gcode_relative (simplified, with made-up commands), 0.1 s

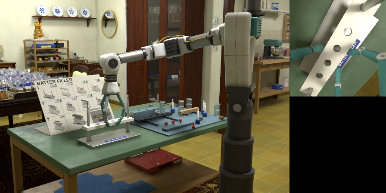R 598 23 85, 1 0 -100, -93 38 -1, 58, tips 0 -45 199, 23 17 198, -28 16 198. Base. Camera -200 1322 507, 42 -89 -19, -90 -43 0

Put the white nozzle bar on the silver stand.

G91 G1 X0.0 Y0.0 Z0.0 A0.0 B0.0 C0.0 S85.7
M100 (index) 3.1 0.8 0.2
M100 (middle) -1.1 0.6 0.0
